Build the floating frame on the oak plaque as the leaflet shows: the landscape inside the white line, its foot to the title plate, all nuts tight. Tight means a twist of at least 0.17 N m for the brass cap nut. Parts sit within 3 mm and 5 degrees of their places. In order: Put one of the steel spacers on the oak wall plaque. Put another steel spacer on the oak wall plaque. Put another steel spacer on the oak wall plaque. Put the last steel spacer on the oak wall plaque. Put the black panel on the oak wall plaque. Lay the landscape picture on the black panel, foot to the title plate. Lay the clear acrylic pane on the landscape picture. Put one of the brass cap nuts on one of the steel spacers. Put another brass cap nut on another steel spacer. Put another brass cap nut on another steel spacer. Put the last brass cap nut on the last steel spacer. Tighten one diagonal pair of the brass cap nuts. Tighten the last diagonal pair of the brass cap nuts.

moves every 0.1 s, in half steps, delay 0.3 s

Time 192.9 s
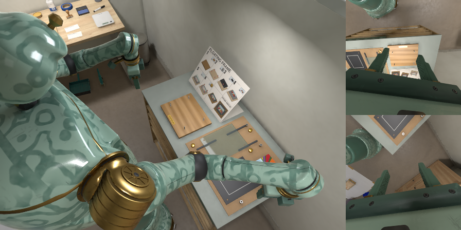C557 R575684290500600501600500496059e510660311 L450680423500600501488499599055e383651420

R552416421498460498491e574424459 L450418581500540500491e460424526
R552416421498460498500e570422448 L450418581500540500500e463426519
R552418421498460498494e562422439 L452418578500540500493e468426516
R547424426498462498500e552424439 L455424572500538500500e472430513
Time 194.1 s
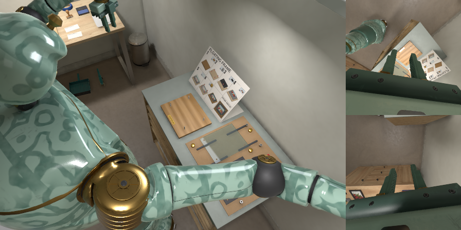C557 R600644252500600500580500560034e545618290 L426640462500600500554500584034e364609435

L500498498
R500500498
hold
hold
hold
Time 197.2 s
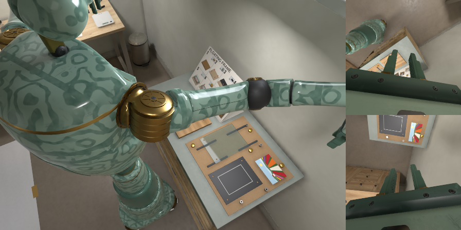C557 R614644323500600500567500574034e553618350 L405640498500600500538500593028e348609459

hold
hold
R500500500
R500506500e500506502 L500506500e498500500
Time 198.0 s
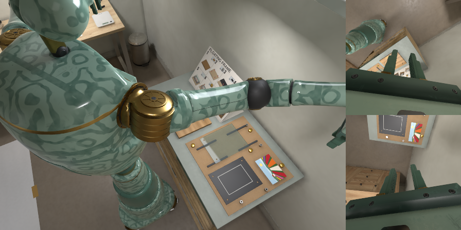C557 R614646323500600500567500574034e553619350 L405642498500600500538500593028e348610459

R500548500e500544502 L498550500e496538499
R500550500e498548502 L500552500e496540499
R500548498e500546502 L500548500e498540500
R500548498e500546502 L500546498e498542500
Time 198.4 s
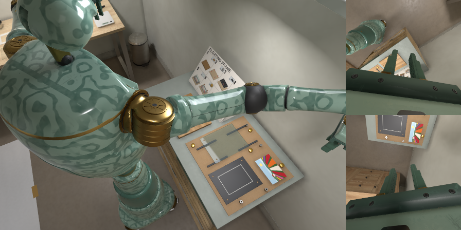C557 R614653323500600500567500574034e553625351 L405649498500600500538500593028e347614459

R500544500e500544502 L500544498e498542500
R498546500e500546502 L500546500e498544500
R498546498e500546502 L500546500e500544500
R500546498e500544502 L498546500e498544500
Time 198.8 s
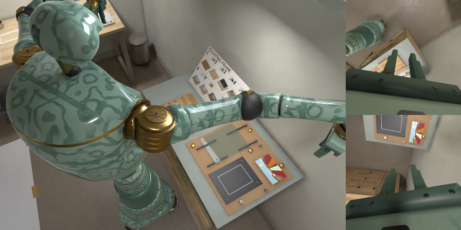C557 R614665323500600500567500574034e553637351 L405661498500600500538500593028e347625459

R500544500e500544502 L500546498e498542500
R500542500e500542502 L500542498e500542500
R500540500e500540502 L500538500e500538500
R500542500e500540502 L500540500e498538500
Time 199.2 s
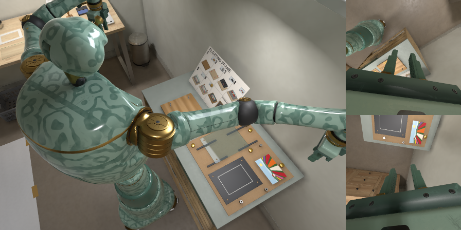C557 R614675323500600500567500574034e553647351 L405671498500600500538500593028e346634459

R498542498e501540504 L498542500e498538500
R498540498e501540504 L500542500e498540500
R500538500e500540502 L500540498e500540500
R500536500e502538502 L500536498e498536500
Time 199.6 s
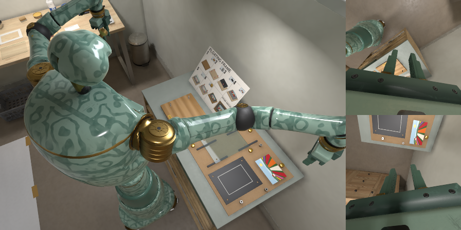C557 R614683323500600500567500574034e553653352 L405679498500600500538500593028e346640459

R500540498e501540504 L498540500e498538500
R500544498e501544504 L498544500e498542502
R500546500e501546504 L498546500e498544502
R500544500e501544504 L500544500e498544502
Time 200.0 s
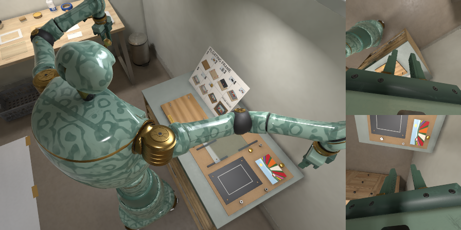C557 R614692323500600500567500574034e553664353 L405689498500600500538500593028e346650459

R500542500e501542506 L500542498e498542502
R500538500e503540506 L500538498e498540502
R498536500e503538506 L500534498e500540502
R498528498e503530506 L500528500e500532502
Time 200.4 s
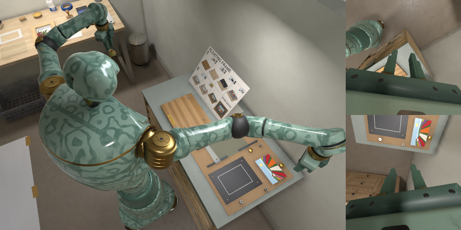C557 R614702323500600500567500574034e554673353 L405698498500600500538500593028e346659459

R500518498e503518506 L500520500e500520502
R500508498
hold
hold
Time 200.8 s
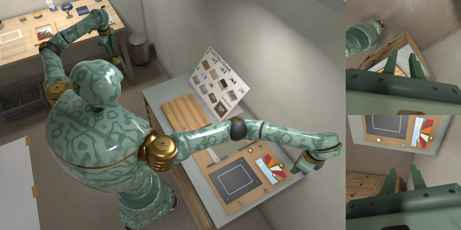C557 R614708323500600500567500574034e554679355 L405704498500600500538500593028e346666460

hold
hold
hold
R500504500 L500504498
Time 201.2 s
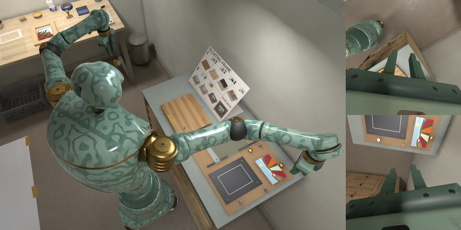C557 R614708323500600500567500574034e554679355 L405704498500600500538500593028e345666460

R500510500e500510502 L500512498e498510500
R500520500e501520504 L498520500e498520500
R500530500e501528504 L500530500e498530502
R500538500e501536506 L500538500e498536502
R500546498e501546506 L500546500e498544502
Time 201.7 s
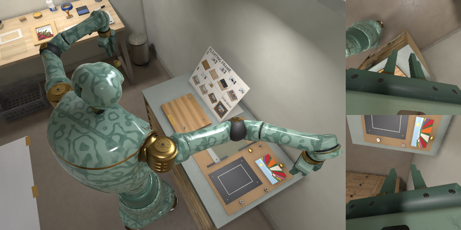C557 R614710323500600500567500574034e554680355 L405706498500600500538500593028e345667460

R500552500e501552506 L500554500e498548502
R500548500e503546506 L500548500e498544502
R500542500e503542507 L498542498e498542502
R500542498e503544507 L500542498e499544504
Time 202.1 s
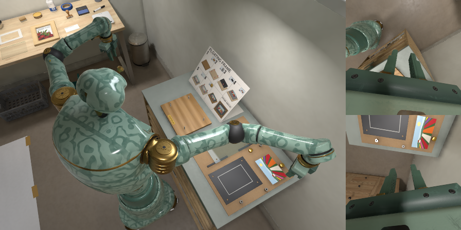C557 R614720323500600500567500574034e555691356 L405717498500600500538500593028e345677460

R500544498e503546507 L500546500e499546504
R500546500498500500500e503548507 L500546500e499544504
R500542500e503544507 L500542500e499542504
R498538500e505540507 L500538500e499540504
